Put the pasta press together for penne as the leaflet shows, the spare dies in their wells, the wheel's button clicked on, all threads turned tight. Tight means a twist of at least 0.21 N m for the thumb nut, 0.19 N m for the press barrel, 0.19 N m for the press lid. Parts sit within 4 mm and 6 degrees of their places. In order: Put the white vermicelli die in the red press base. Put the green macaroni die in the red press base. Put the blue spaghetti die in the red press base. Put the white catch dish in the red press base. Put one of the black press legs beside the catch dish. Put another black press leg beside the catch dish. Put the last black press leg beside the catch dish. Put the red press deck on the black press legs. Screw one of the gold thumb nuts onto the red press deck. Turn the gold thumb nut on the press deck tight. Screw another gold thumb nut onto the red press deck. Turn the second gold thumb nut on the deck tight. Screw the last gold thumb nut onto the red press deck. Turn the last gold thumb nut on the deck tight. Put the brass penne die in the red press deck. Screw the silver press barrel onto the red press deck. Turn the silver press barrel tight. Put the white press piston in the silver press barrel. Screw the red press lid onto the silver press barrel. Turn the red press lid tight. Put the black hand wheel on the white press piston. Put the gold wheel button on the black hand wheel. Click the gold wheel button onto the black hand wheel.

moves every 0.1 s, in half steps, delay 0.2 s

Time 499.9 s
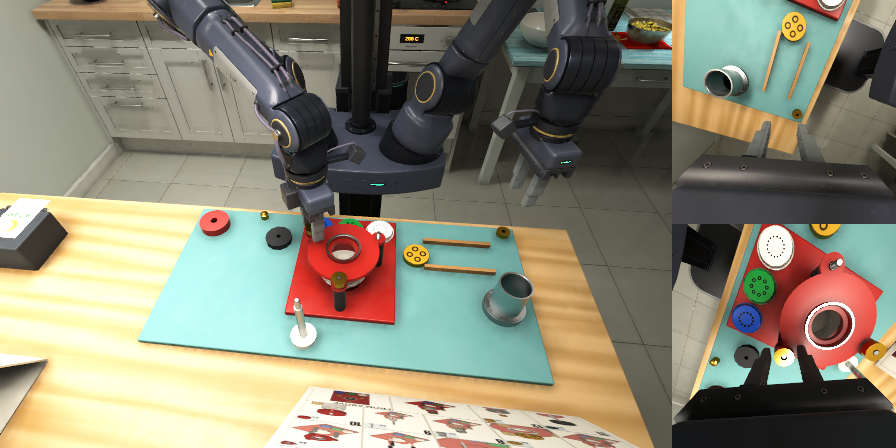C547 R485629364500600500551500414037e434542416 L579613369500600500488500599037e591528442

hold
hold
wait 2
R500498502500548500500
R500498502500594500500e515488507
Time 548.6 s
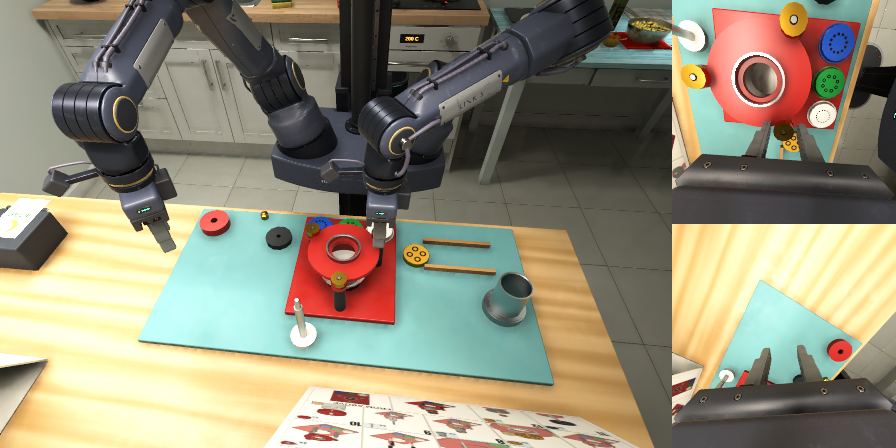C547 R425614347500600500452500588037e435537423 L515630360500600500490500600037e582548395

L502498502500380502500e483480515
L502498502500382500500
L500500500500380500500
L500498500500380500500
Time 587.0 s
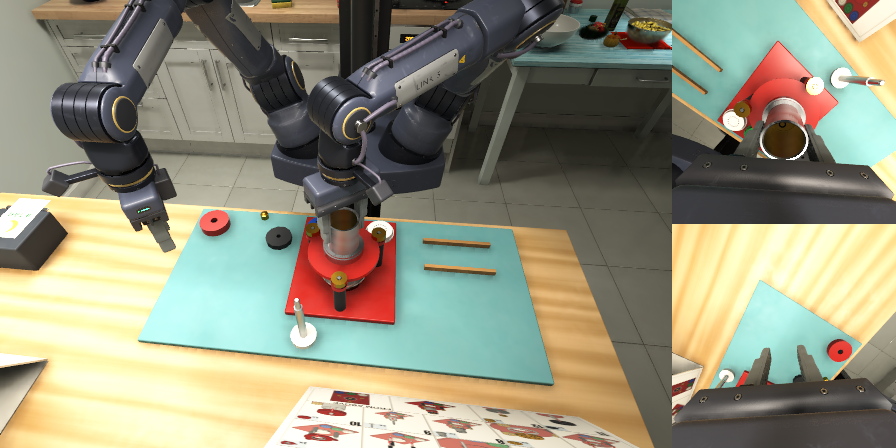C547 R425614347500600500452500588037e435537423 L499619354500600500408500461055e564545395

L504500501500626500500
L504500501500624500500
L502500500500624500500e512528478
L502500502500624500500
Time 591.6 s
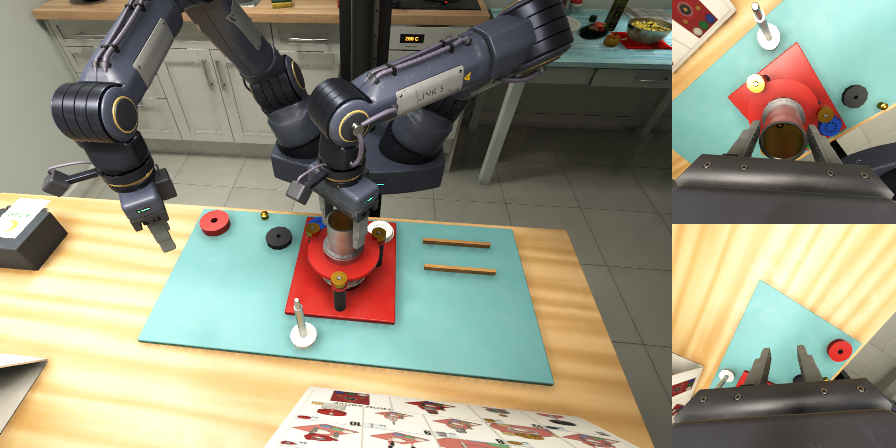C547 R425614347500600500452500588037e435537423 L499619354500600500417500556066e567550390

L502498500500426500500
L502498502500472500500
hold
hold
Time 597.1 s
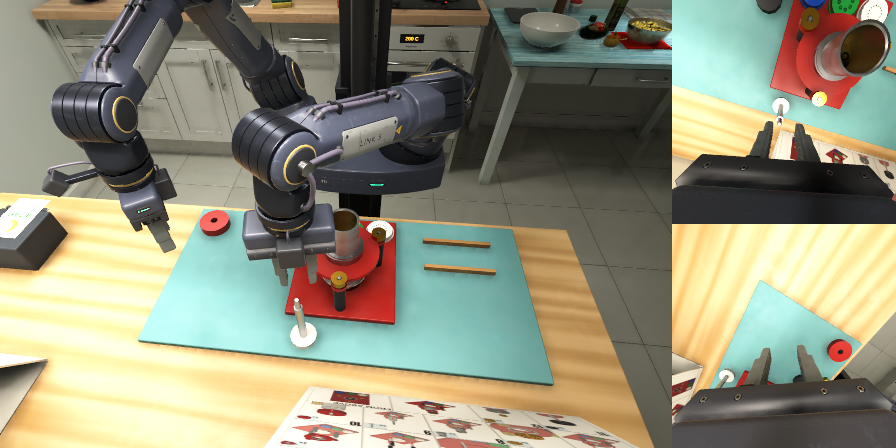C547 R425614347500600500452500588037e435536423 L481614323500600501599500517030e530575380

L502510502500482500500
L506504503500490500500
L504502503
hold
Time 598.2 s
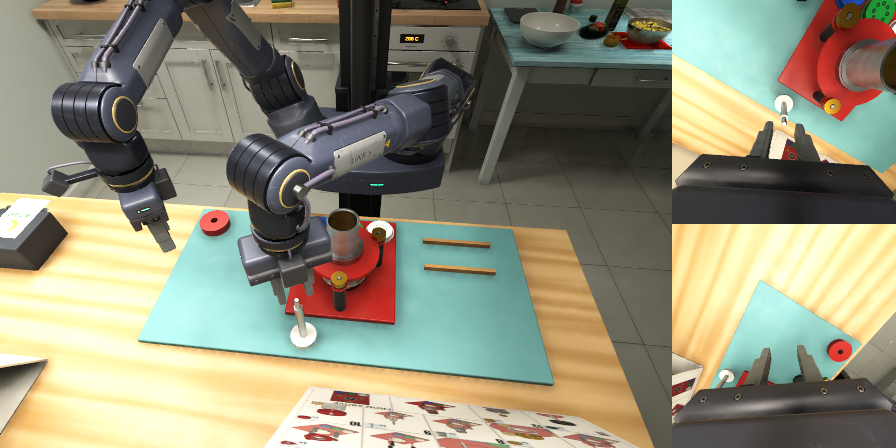C547 R425614347500600500452500588037e435536423 L480618322501600500594499534030e530576380

hold
hold
L502506502
L502516502
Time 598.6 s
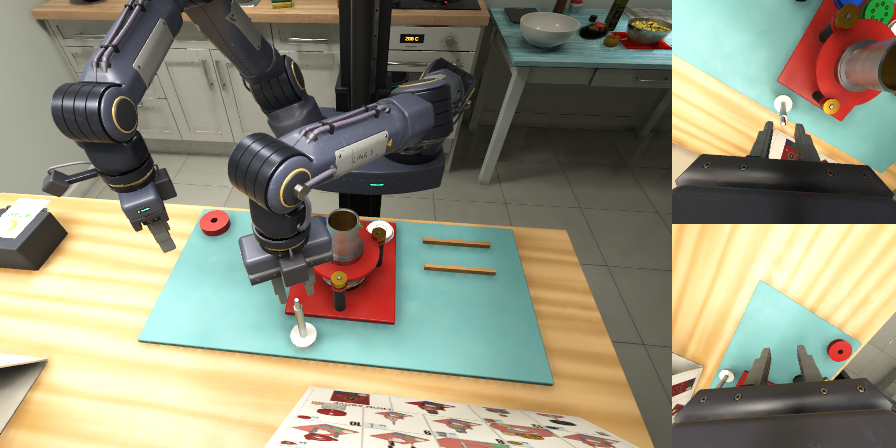C547 R425614347500600500452500588037e435536423 L481618322500600500594499534030e531576380

L502530502
L504540503
L504548503
L504544503e521524488
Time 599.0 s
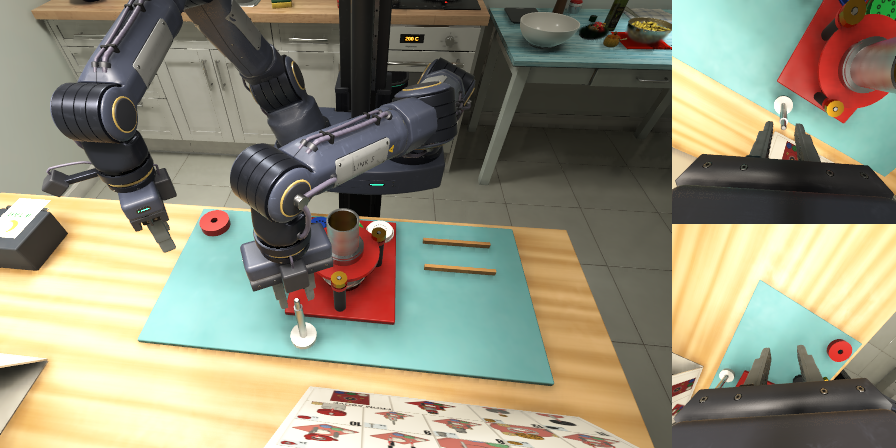C547 R425614347500600500452500588037e435536423 L480623322501600500594499534030e534578378

L501534504
L502524502
L502512502
hold
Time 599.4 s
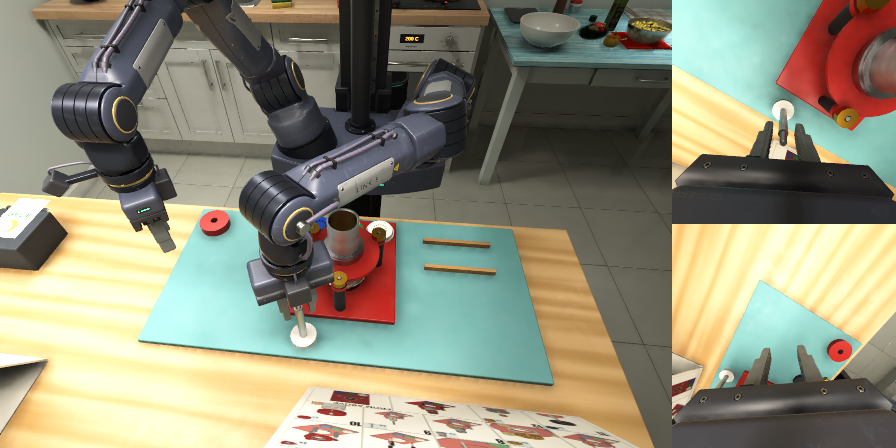C547 R425614347500600500452500588037e435536423 L480631322501600500594499534030e537581376

L502500502
hold
L502498502500500502470
hold
hold
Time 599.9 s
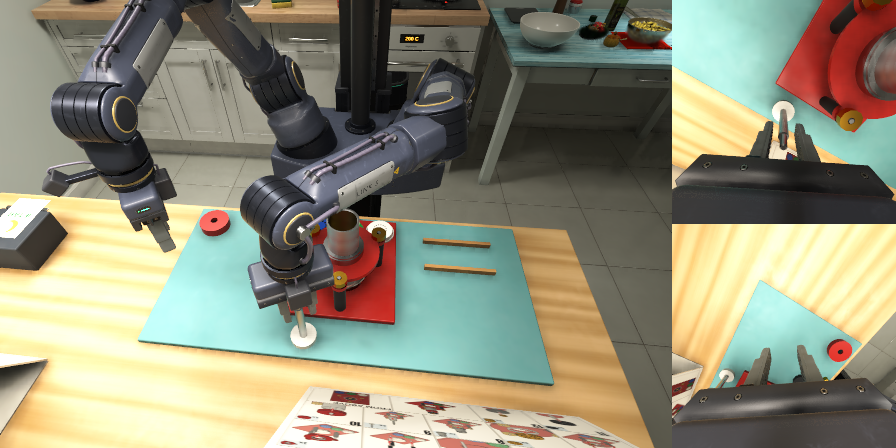C547 R425614347500600500452500588037e435536423 L480632322500600500594500534030e537581376

hold
hold
hold
hold
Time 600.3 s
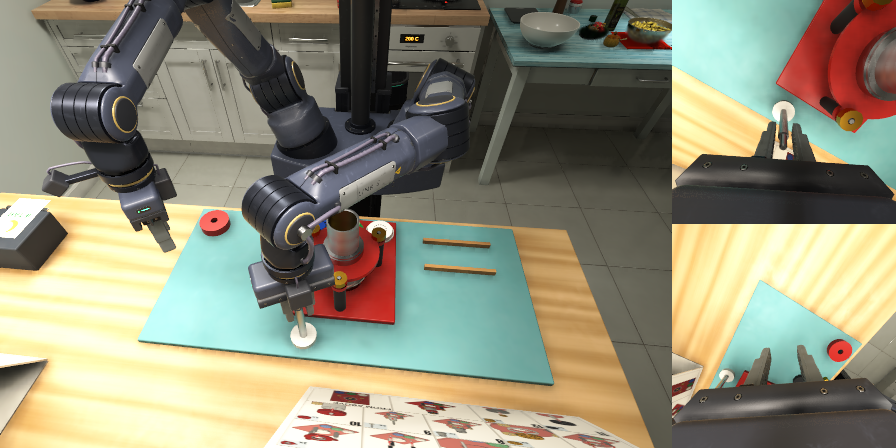C547 R425614347500600500452500588037e435536423 L480632322500600500594500534013e538581376

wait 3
L504482503500494500500
L504464503500488500500
L503436505498484500500
L506416509500484500500
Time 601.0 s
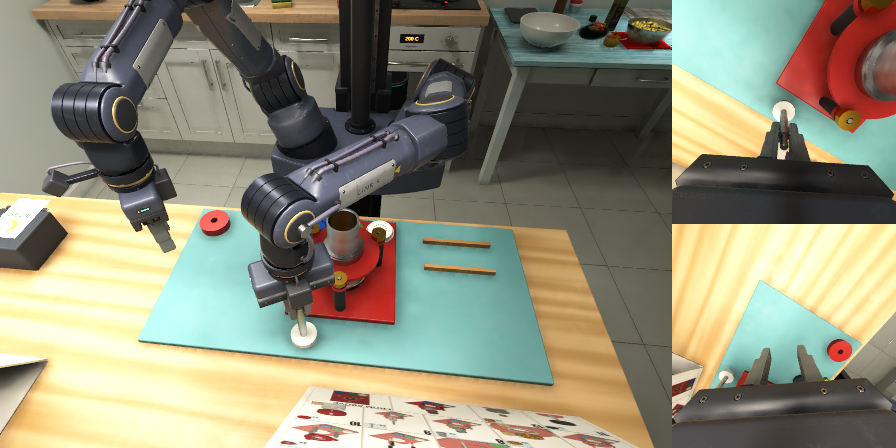C547 R425614347500600500452500588037e435536423 L481630322500600500593500537013e537581376

L509398516500484500500
L514392523500482500500
L520392532500482500500
L526394544500482500500
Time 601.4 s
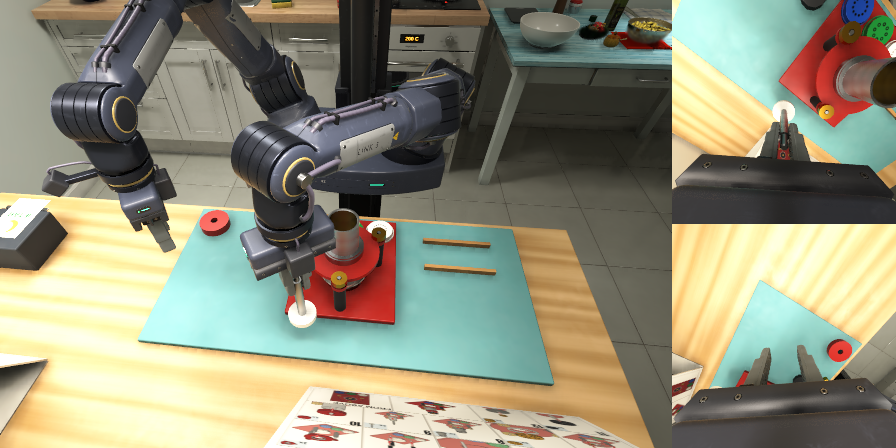C547 R425614347500600500452500588037e435536423 L482610324500600500587500549013e533571381

L534404556500484500500e546448513
L541412569500482500500
L548432579500482500500e591438522
L552454588500484500500e599428536
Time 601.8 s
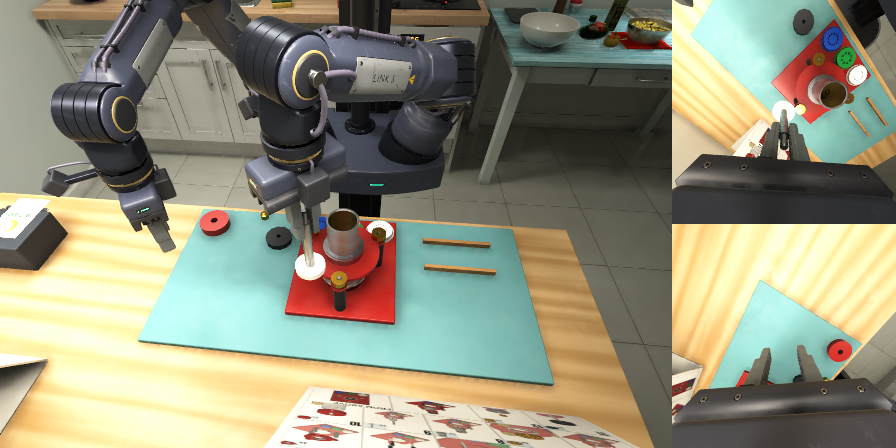C547 R425614347500600500452500588037e435536423 L487591333500600500581500559013e538563384

L551482583500484500500e594440539
L543504572502482500500
L526520544502484500500
L511524518502486500500
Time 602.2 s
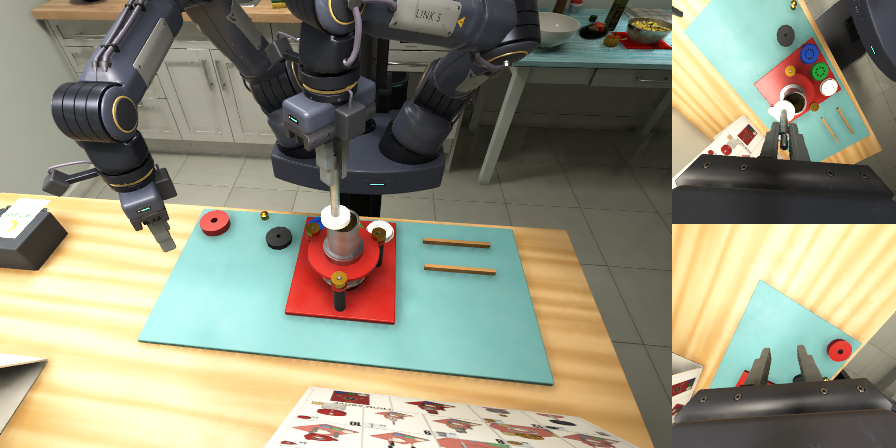C547 R425614347500600500452500588037e435536423 L497584350500600499573501568013e558549390

L503520507
L501510504500496500500
L502504502
L502500500500498500500
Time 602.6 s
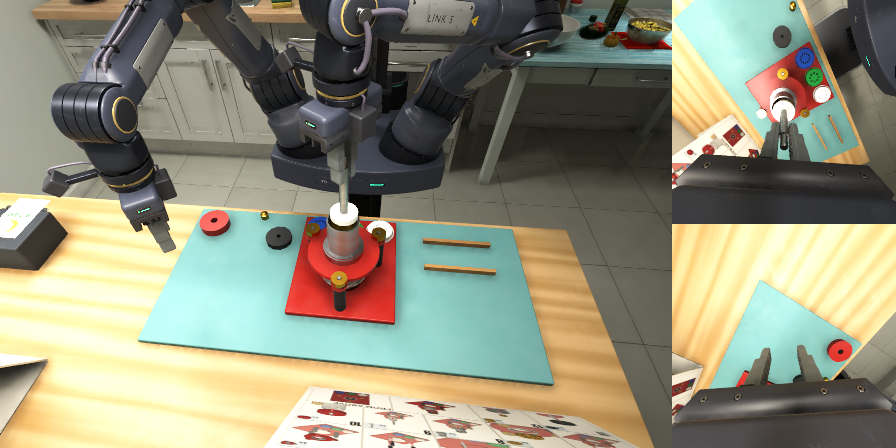C547 R425614347500600500452500588037e435537423 L499588354500600500567500574013e565547393

hold
L502498502
hold
L500498502
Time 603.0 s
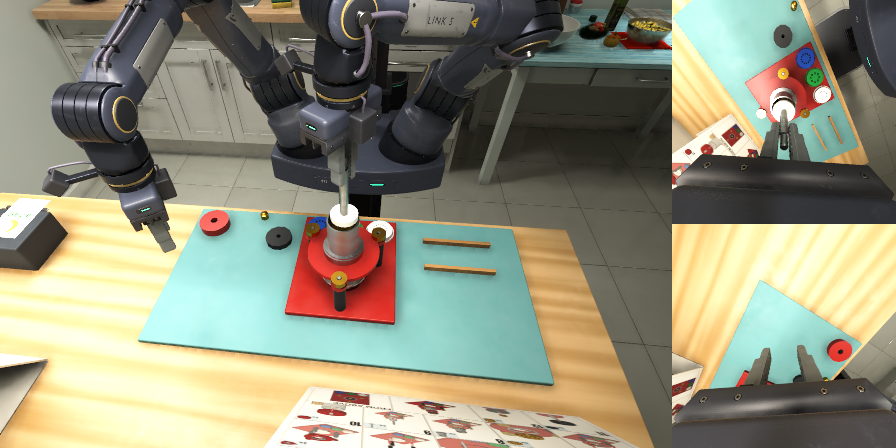C547 R425614347500600500452500588037e435536423 L499588354500600500566500575013e565547393

L498500502
L500504502
L502508502
L502510502
L502510502
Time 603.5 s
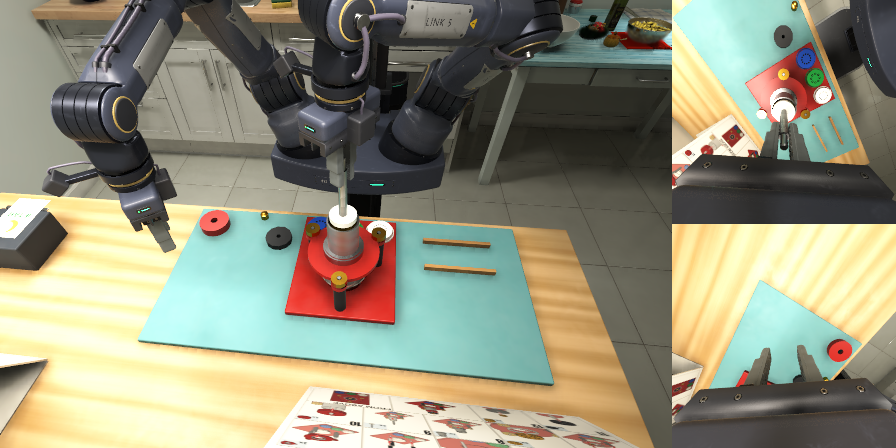C547 R425614347500600500452500588037e435536423 L499589354500600500566500575013e565547392

L502506502
L502502502
hold
hold
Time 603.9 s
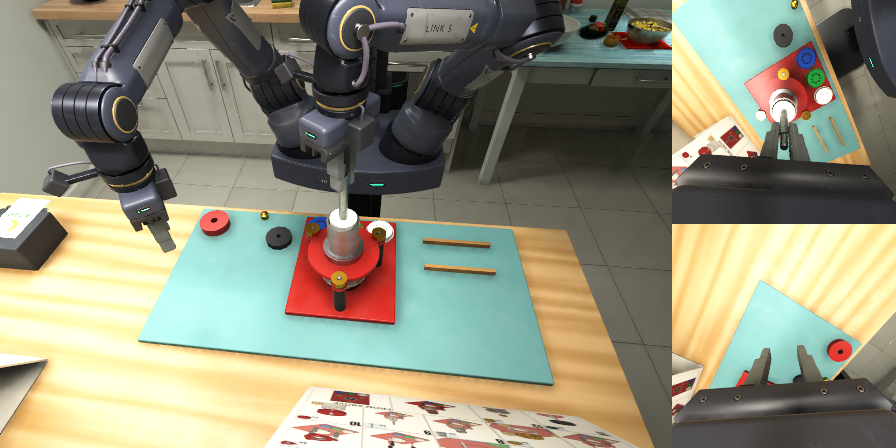C547 R425614347500600500452500588037e435536423 L499591354500600500566500575013e566547392

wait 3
L500498500
hold
L500498502
hold
hold
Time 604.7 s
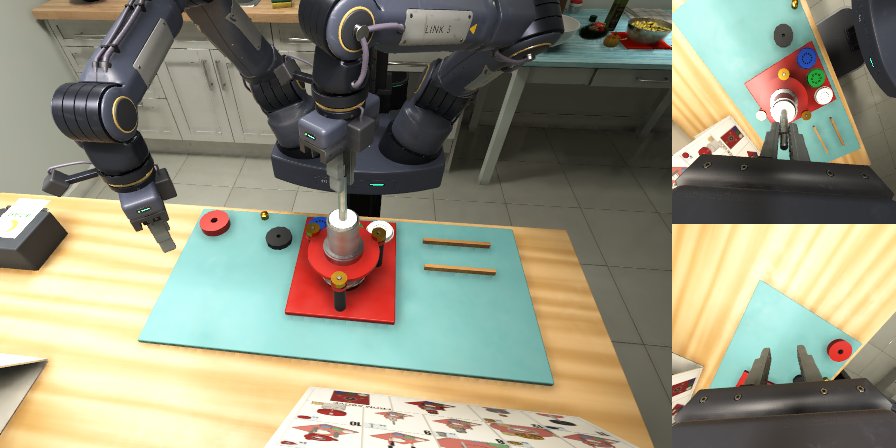C547 R425614347500600500452500588037e435536423 L498591353500600500566500575013e565547392

L502518502
L502540502
L502554500
L502554502
L502544502
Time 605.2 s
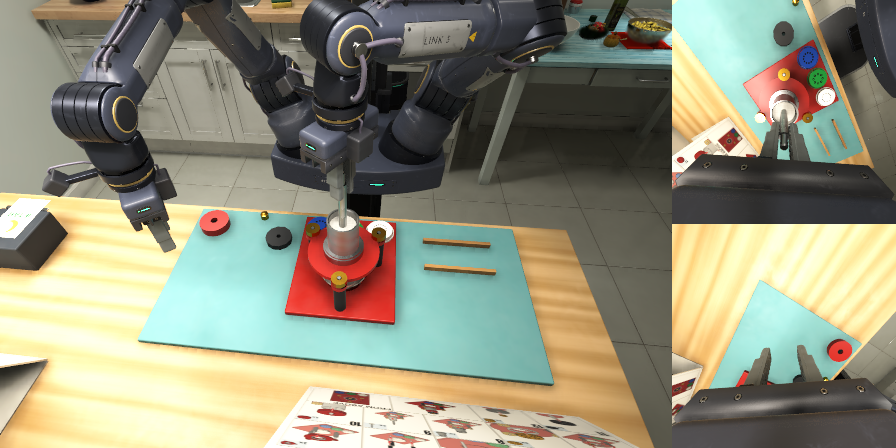C547 R425614347500600500452500588037e435536423 L498597353500600500567500575013e566548391

L502528502
L502516502
L502508502500500500515
L502502502
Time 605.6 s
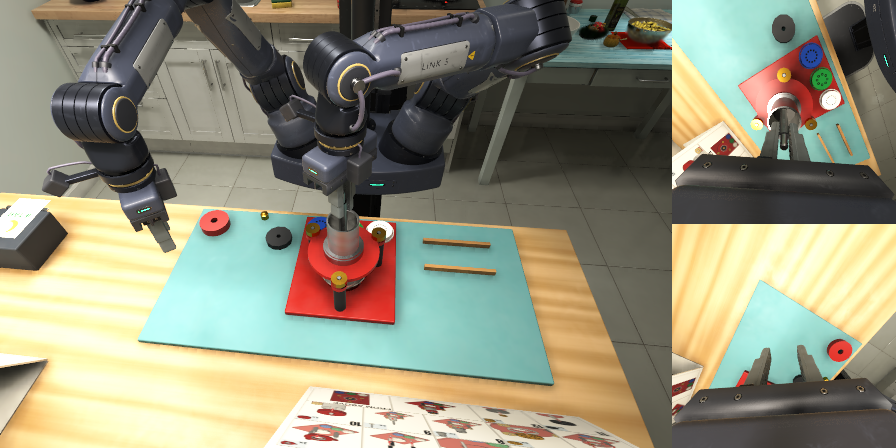C547 R425614347500600500452500588037e435536423 L498606353500600500567500575013e568550390

hold
hold
hold
hold
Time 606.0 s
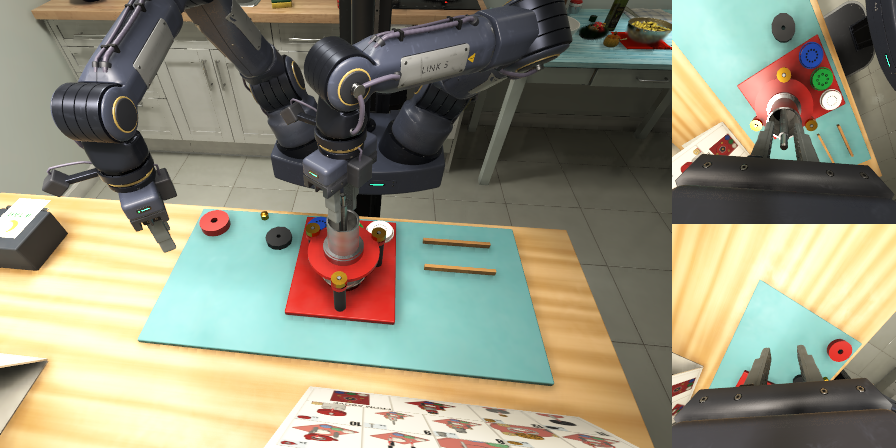C547 R425614347500600500452500588037e435536423 L499606353500600500567500575028e568550390

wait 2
L502478502500496500500
R501500504500498500500 L502454502500492500500e493494505
R502504519500486500500 L500426502498486500500e486488509
R501508537500472500500 L507412503498480500500
R501518557498450500500 L547422511500474500500
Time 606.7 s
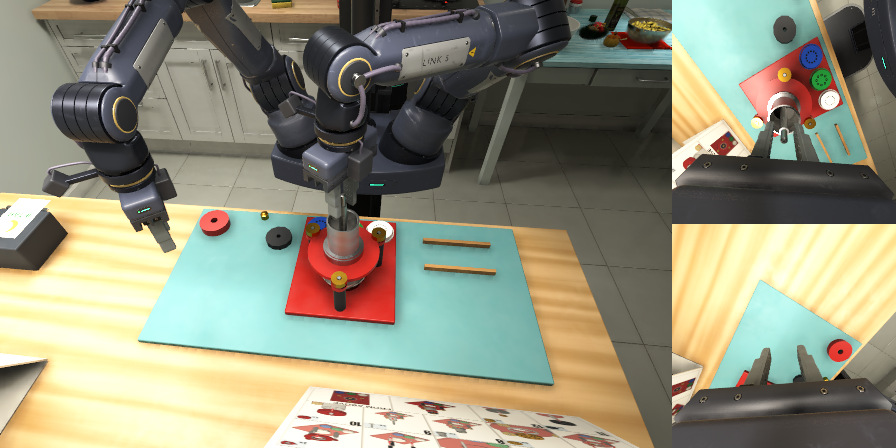C547 R425614347500600500451500587037e435536423 L499602353500600500564500577028e567549390

R500528573500430500540 L593450516500470500500
R502538586500410500540 L621482519500470500500
R502548592500394500540 L628502521500468500500
R500556596500386500540 L630516521500468500500e589476575
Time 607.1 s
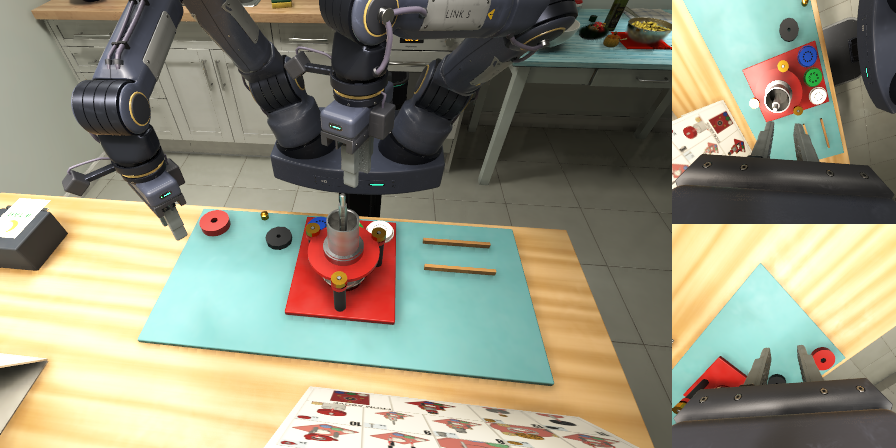C547 R425619359500600500420500560037e431532435 L511587355500600500548500588028e577542401

R501558590500386500535 L626524521500470500500
R499562589500382500500 L629532519500468500500
R500562584500386500500 L626536521502468500500
R499556567500400500500 L620540521502472500500
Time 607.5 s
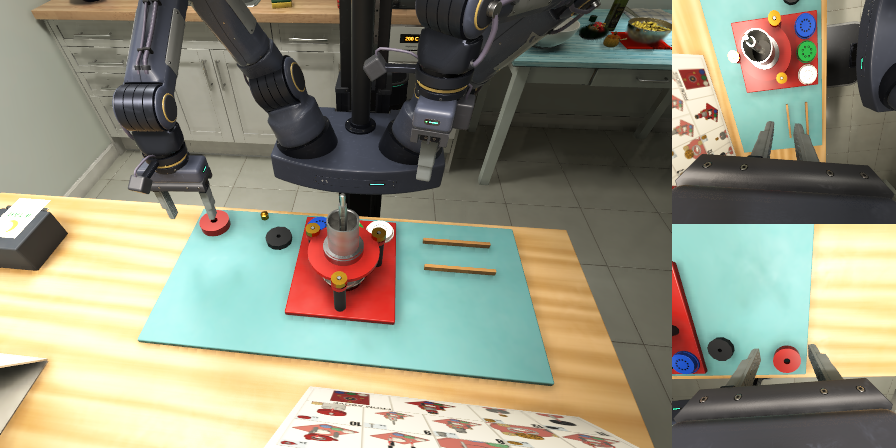C547 R425631378500600500402500483082e427530446 L538591359500600499526501596028e594536418

R501550549500410502500 L619546519500476498500
R501536527500436502500 L597544517500484498500
R500528510500456500500 L579542513500488500500
R500516502500474500500 L553532508500492500500
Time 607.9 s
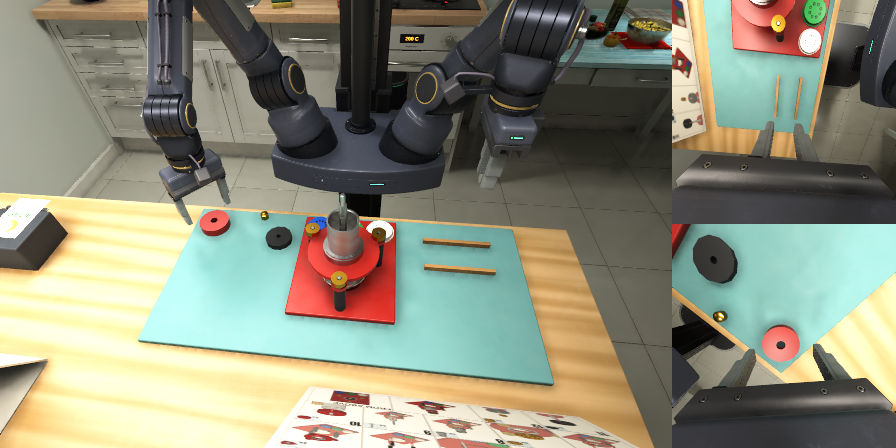C547 R425642391500600499435499424082e425530448 L563600363500600500507500600028e597532434

R500508502500486500500 L535522507
L517510505
hold
hold
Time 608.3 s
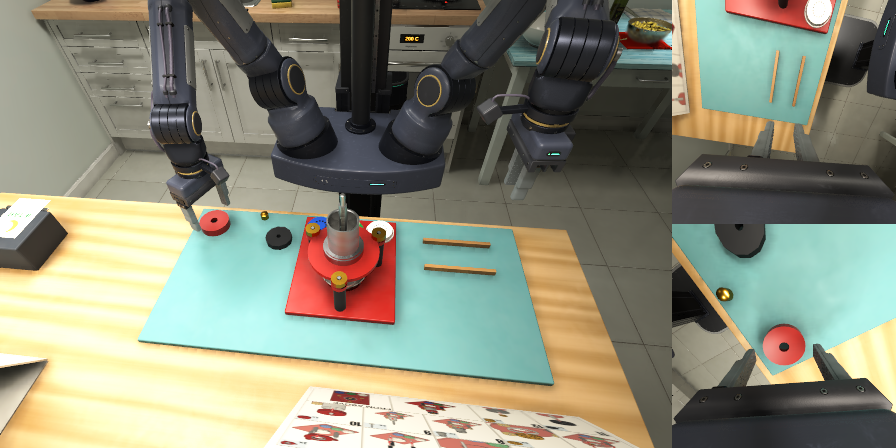C547 R425646391500600499449500414082e424531447 L572606364500600500503500600028e597531437

hold
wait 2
R502498500 L498498502
hold
hold
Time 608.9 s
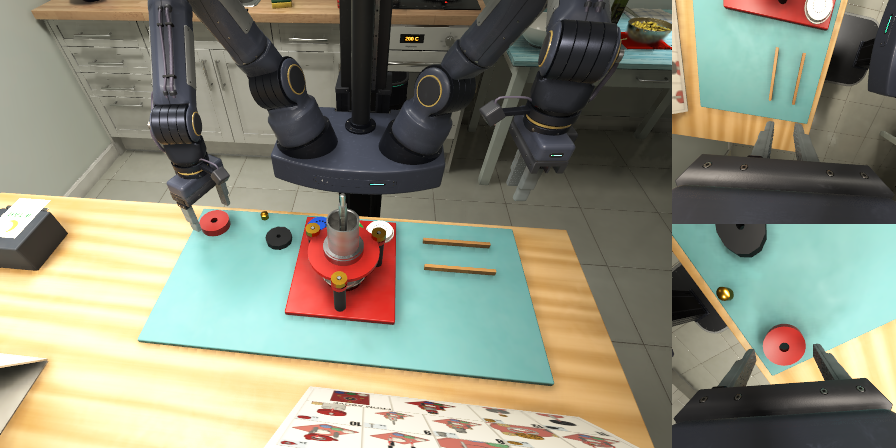C547 R425646391500600499449500414082e424531447 L573606364500600500503500600028e597531437

hold
R502506500
R502512498
R502522498
R502528500
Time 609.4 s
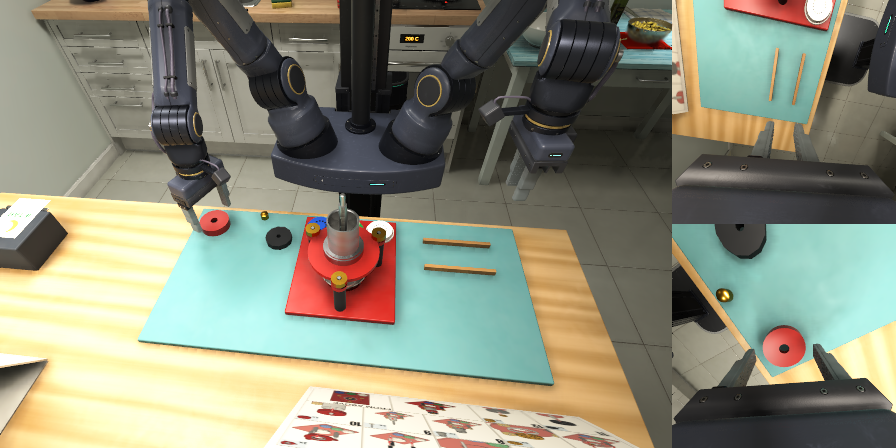C547 R425647391500600499449500414082e424531445 L573606364500600500503500600028e597531437

R500524502
R499516504
R500508502
R502504502
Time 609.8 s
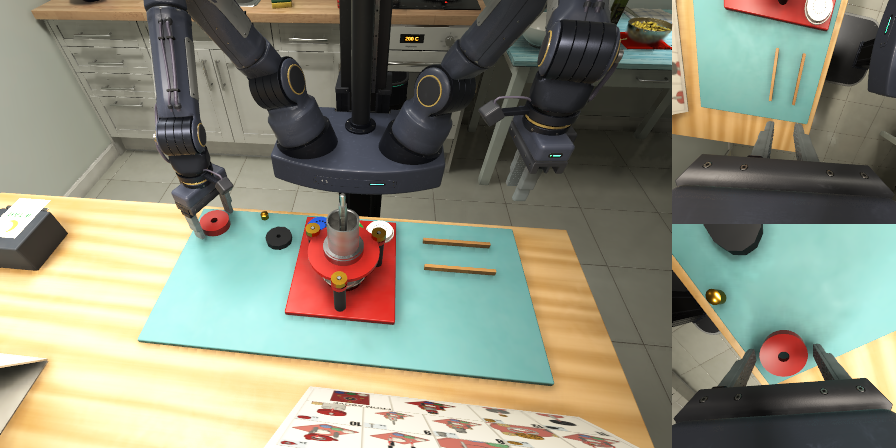C547 R425652391500600499449500414082e423533441 L573606364500600500503500600028e597531437

hold
hold
R500500502500500500470
hold
hold
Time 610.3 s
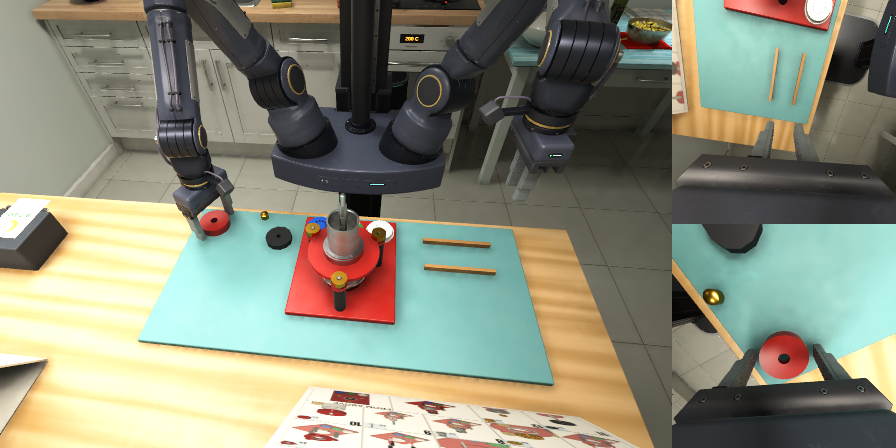C547 R426653391500600500449500414082e423533441 L573606364500600500503500600028e597531437

hold
hold
hold
hold
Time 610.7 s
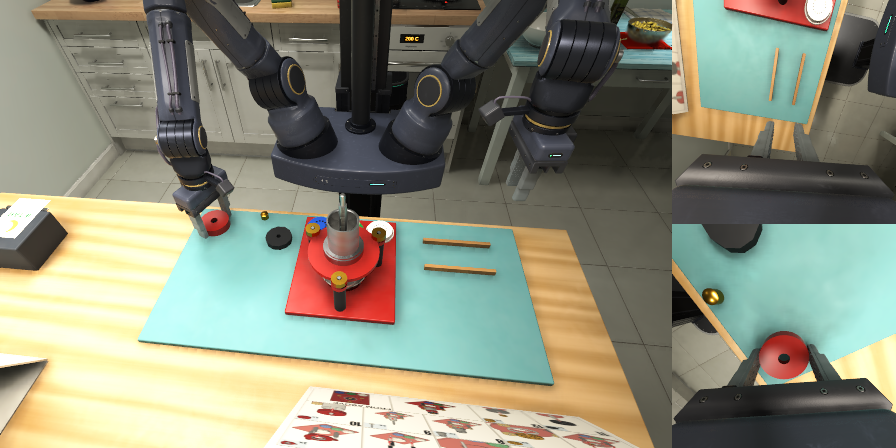C547 R426653391500600500449500414065e422533441 L573606364500600500503500600028e597531437

hold
R507484497500492500500
R518468493500484500500
R531450486500472500500
R545434480500460500500
R559416471500448500500
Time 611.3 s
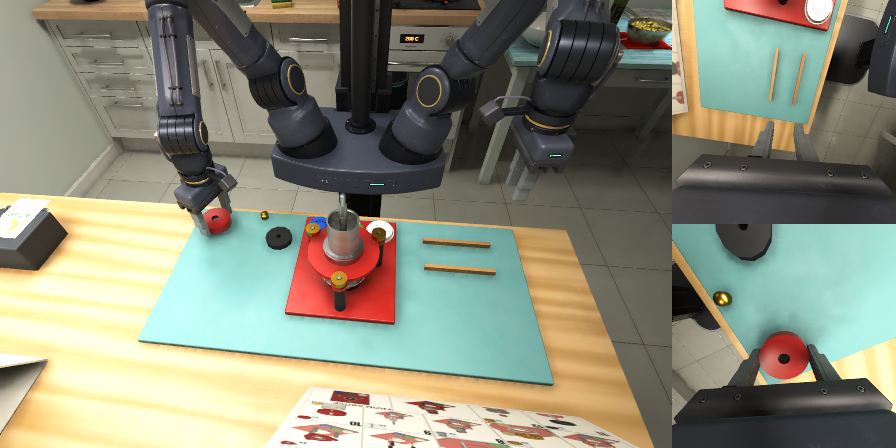C547 R429647389500600500459500409065e424532444 L573606364500600500503500600028e597531437

R572404465500440500500
R577402462500436500500
R579404462500434500500
R579404460500434500500
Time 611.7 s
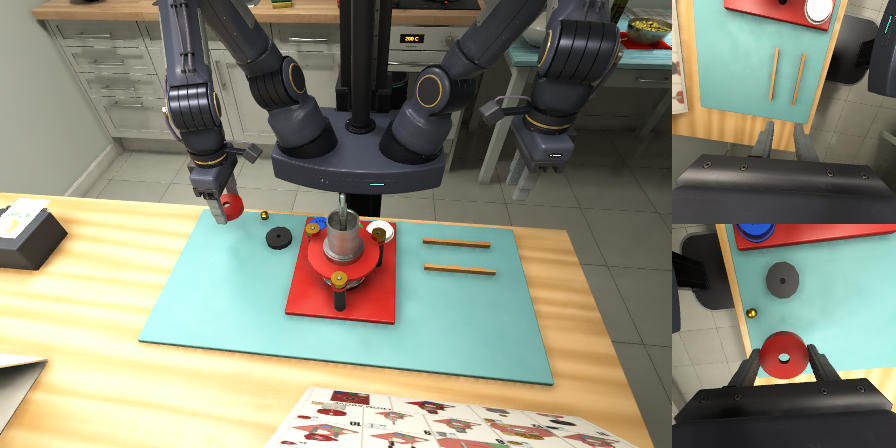C547 R443629382500600500499500400065e427529447 L573606364500600500503500600028e597531437

R579408462500438500500
R583406459500436500500
R583408461500436500500
R586408458500434498500
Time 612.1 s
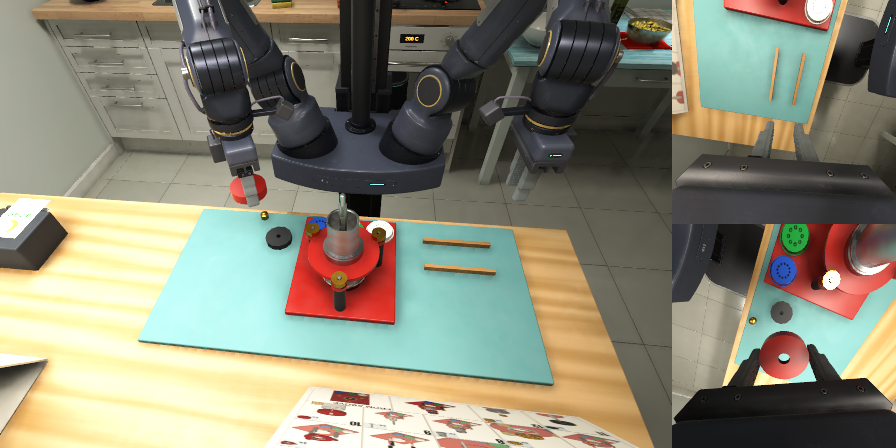C547 R459609374500600500545500411065e430529443 L573606364500600500503500600028e597531437

R583414459500436498500
R586418458500438500500
R590420456498436500500
R599430452498434500500
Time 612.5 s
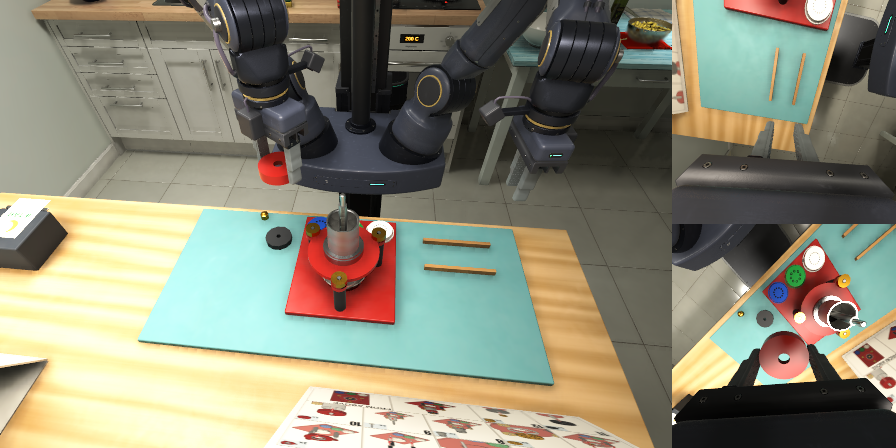C547 R477590364500600500581500441065e435532431 L573606364500600500503500600028e597531437

R595452453500436500500
R574514464500436500500
R547572477498436500500
R516592491498444500500
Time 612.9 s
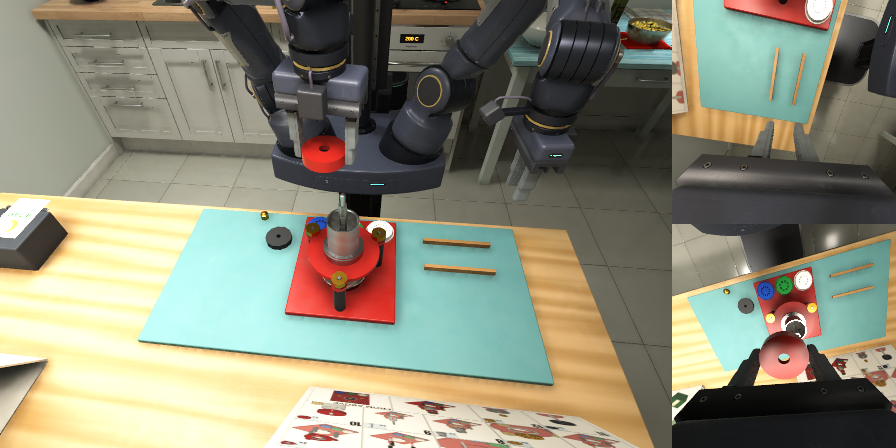C547 R497582355500600501599501485065e448538415 L573607364500600500503500600028e597531437

R502580498498452498500
R498556502500466498500
R497538504500476500500
R498520502500486500500
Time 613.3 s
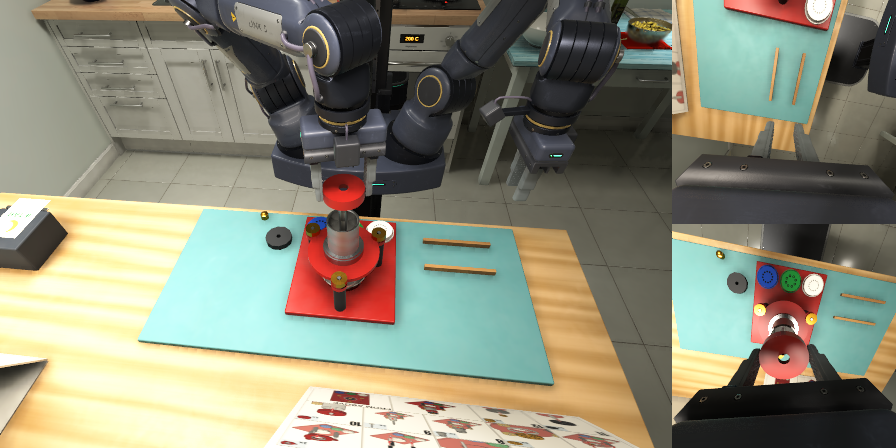C547 R499599353500600500598500520065e446542411 L573606364500600500503500600028e597531437

R500508502498492500500
hold
R497498504500500500500
R497498504
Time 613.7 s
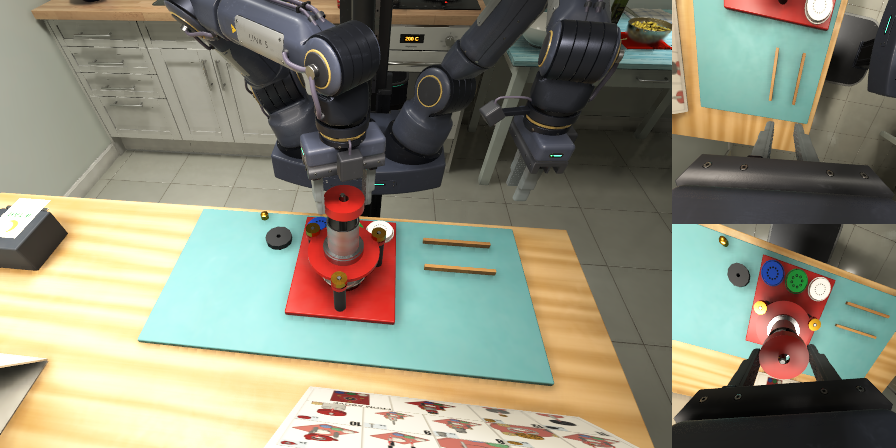C547 R499602353500600500596500527065e445543410 L573606364500600500503500600028e597531437

hold
hold
hold
hold
R497498504
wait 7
R498500502
R498502502
R498508502
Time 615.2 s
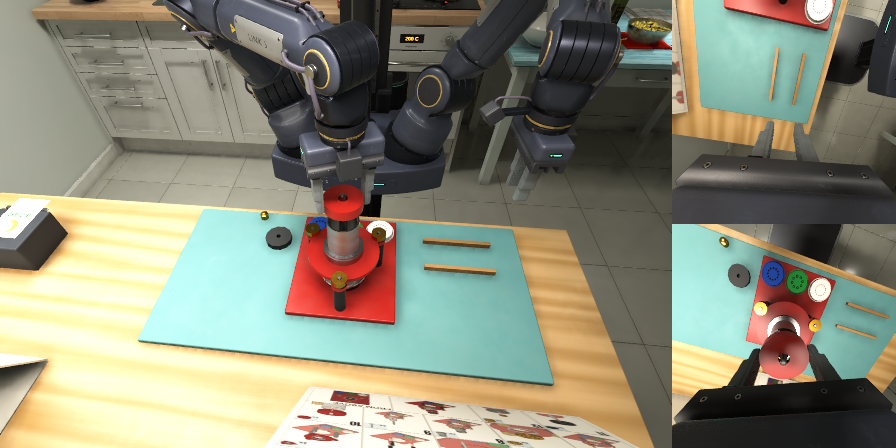C547 R499602354500600500596500527065e445543411 L573606364500600500503500600028e597531437

R498510502
R500510502
R500510502
R499510504
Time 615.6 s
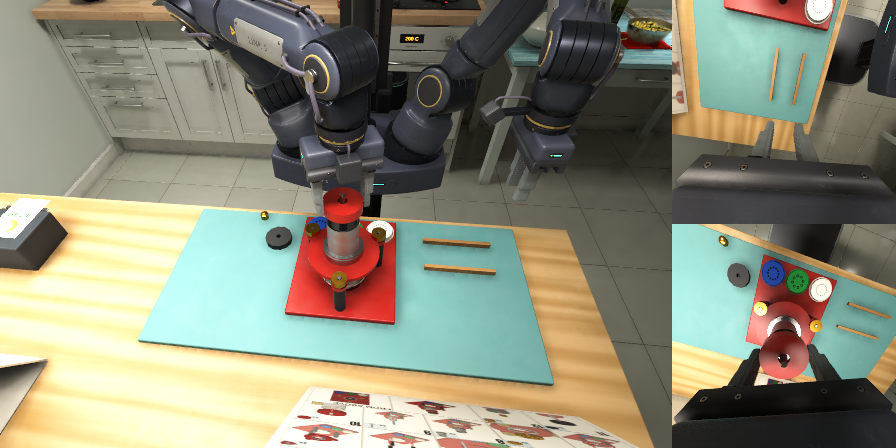C547 R499604353500600500596500527065e444543410 L573606364500600500503500600028e597531437

R497510504
R498510502
R500510502
R500510502
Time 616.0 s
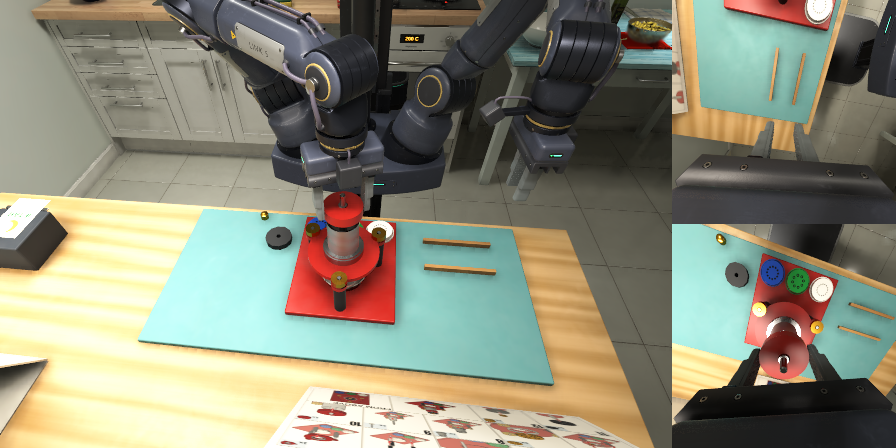C547 R499606354500600500596500527065e444543410 L573606364500600500503500600028e597531437

R499510504
R497510504
R498510502
R500510502
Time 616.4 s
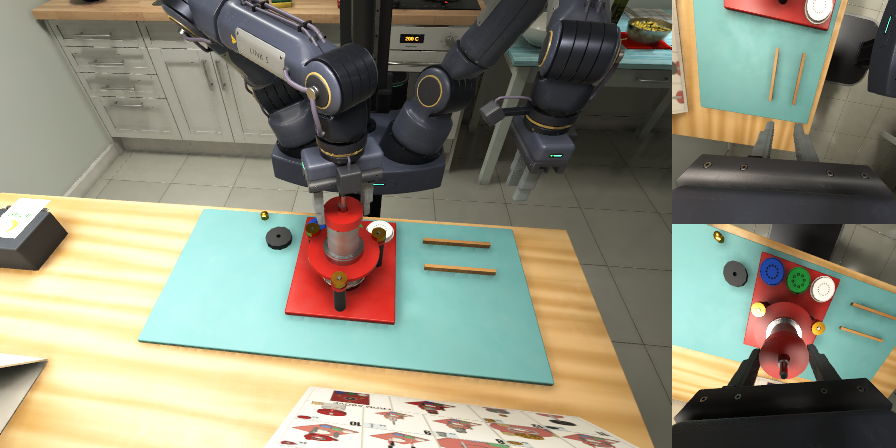C547 R499609354500600500596500527065e444544409 L573606364500600500503500600028e597531437

R500510502
hold
R500502502
hold
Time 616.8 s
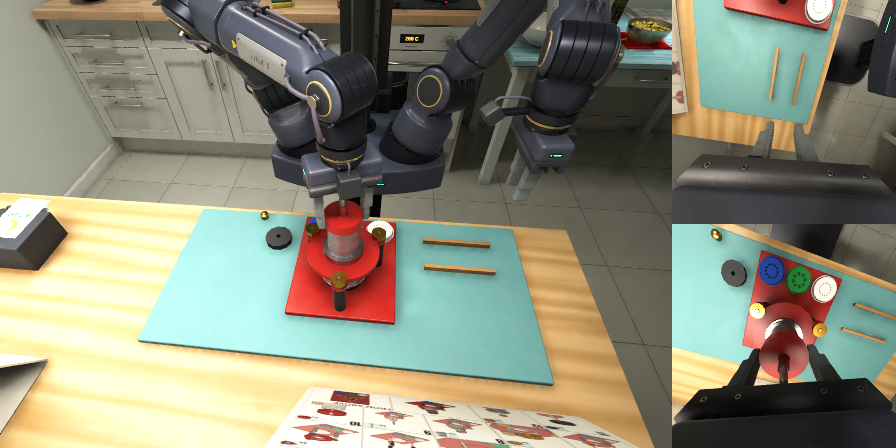C547 R499611354500600500596500527065e444544409 L573606364500600500503500600028e597531437

hold
R500502502500548500500
R500502502500598500500
R500502502500622500500
R500502502500624500500
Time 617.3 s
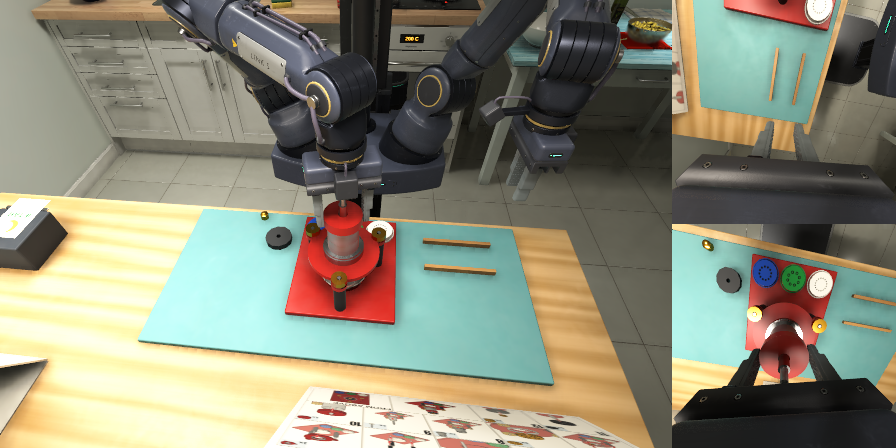C547 R499611354500600500600500494065e445543410 L573606364500600500503500600028e597531437

R500502502500624500500
R500502502500626500500
R500502502500624500500
R500502502500624500500
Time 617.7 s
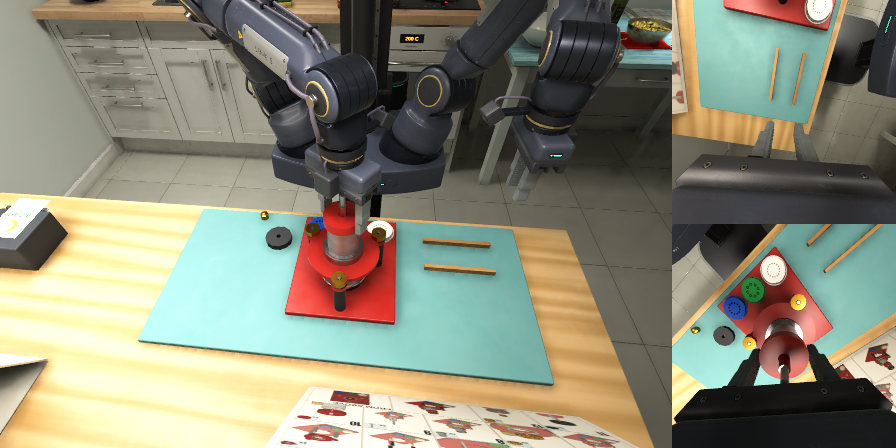C547 R499611354500600500559500419065e450539413 L573606364500600500503500600028e597531437

R500502502500624500500e517492507
R500502502500626500500
R500502502500626500500
R498502502500626500500
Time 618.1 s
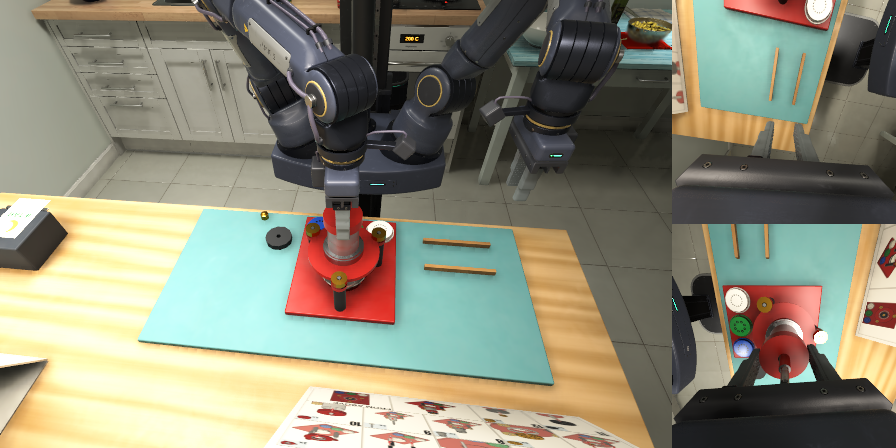C547 R499611353500600500475500403065e453537416 L573606364500600500503500600028e597531437

R498502502500624500500
R498502502500624500500
R498502502500624500500
R498502502500626500500
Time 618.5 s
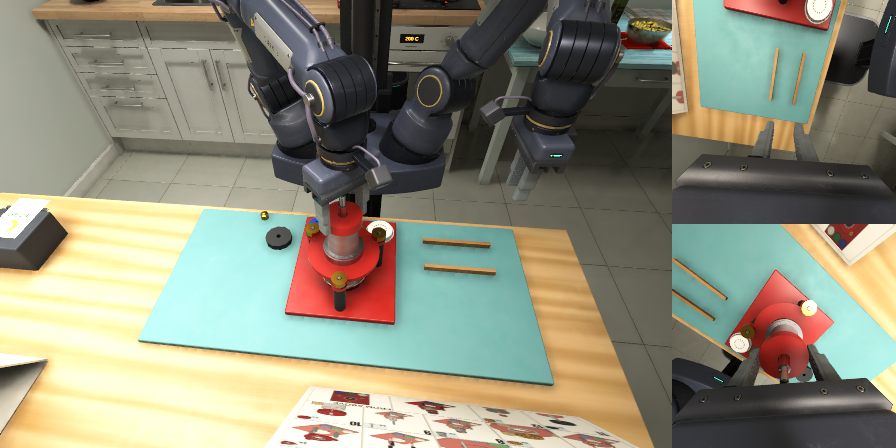C547 R499611353500600500409500458065e458535418 L573606364500600500503500600028e597531437

R498502502500624500500
R498502502500626500500
R498502502500624500500
R497502504500624500500
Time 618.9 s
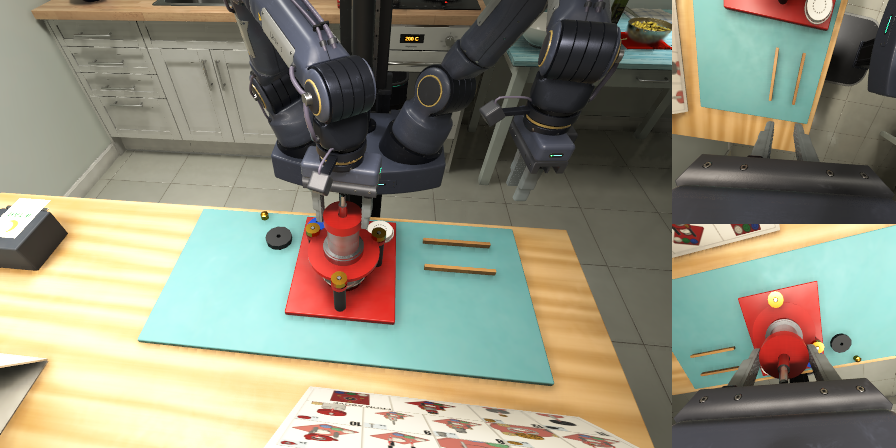C547 R499611353500600500410500543065e464533421 L573606364500600500503500600028e597531437

R499502504500624500500
R499502504500626500500
R499502504500626500500
R499502504500624500500
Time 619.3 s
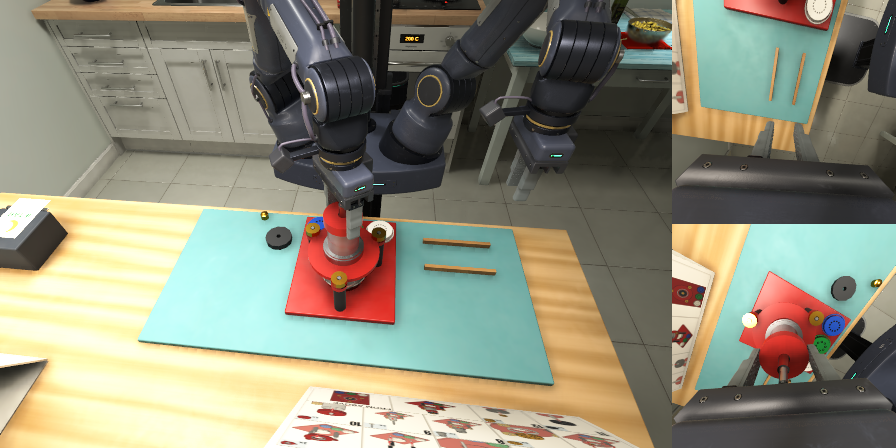C547 R499611353500600500477500597065e470532424 L573606364500600500503500600028e597531437

R499502504500626500500
R499502504500614500511
R500502502500574500500
hold
